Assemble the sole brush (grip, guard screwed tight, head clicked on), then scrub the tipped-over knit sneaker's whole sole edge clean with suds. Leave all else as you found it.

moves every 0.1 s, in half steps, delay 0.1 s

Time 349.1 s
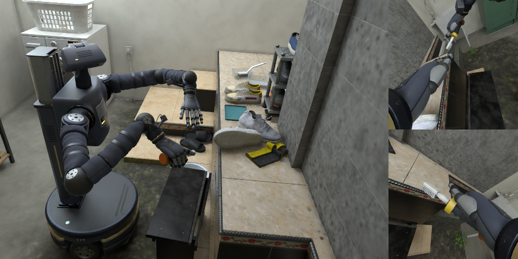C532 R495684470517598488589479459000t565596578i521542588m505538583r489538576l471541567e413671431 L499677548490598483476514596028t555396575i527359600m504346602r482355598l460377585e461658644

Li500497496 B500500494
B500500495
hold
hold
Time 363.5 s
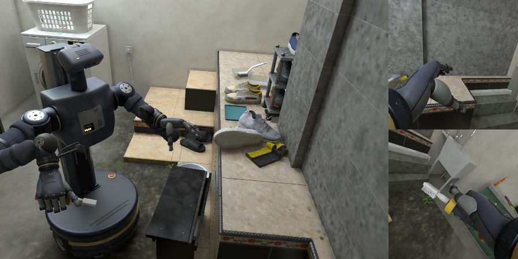C532 R405684409506598480542479412000t565596578i521542588m505538583r489538576l471541567e317671431 L502663488544552427413545479096t515512623i521394624m504393625r487393621l472398604e481709569

L580546597462428518500e468546505
L567554602465428516500e442562488
L557564606469428514500e443558489
L542570608472428507500e460542507
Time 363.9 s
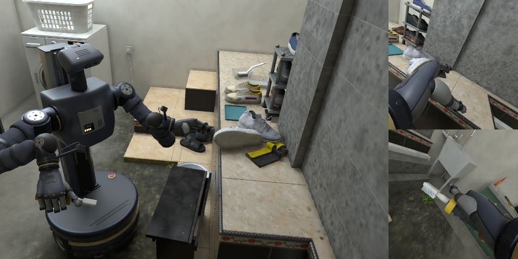C532 R405684409506598480542479412000t565596578i521542588m505538583r489538576l471541567e317671431 L520672510573539444434519427096t515512623i521394624m504393625r487393621l472398604e473720570

L527572609476426502500e473532518
L512574611481426499500e463536512
L497574610487426494500e441546497
L485568601492430491500e429546490
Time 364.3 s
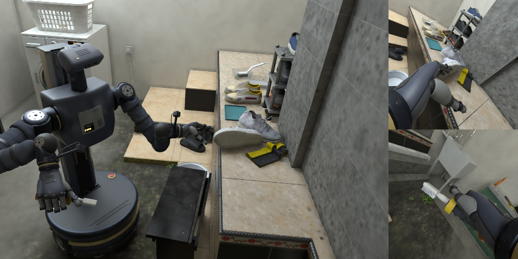C532 R405684409506598480542479412000t565596578i521542588m505538583r489538576l471541567e317671431 L527686535593533482481501402096t515512623i521394624m504393625r487393621l472398603e465729573

L475560589497436488500e432538486
L474546566501450490500e447526489
L480532542503466494500e465516492
L489518520502482496500e481506495
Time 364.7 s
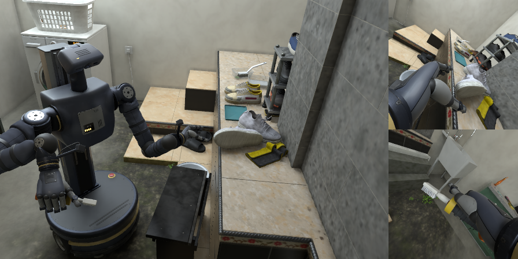C532 R405684409506598480542479412000t565596578i521542588m505538583r489538576l471541567e317671431 L522698556594524524526496403096t515512623i521394624m504393625r487393621l472398603e451737571

Le492502498
hold
hold
L503500501
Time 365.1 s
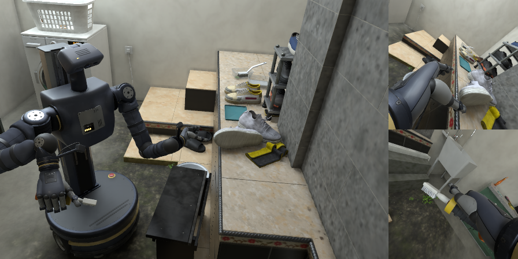C532 R405684409506598480542479412000t565596578i521542588m505538583r489538576l471541567e317671431 L521700559592522532533497406096t515512623i521394624m504393625r487393621l472398603e449738571

L512504505e492502491
L524508509e487502486
L543516514503498501500e500498496
L563522521
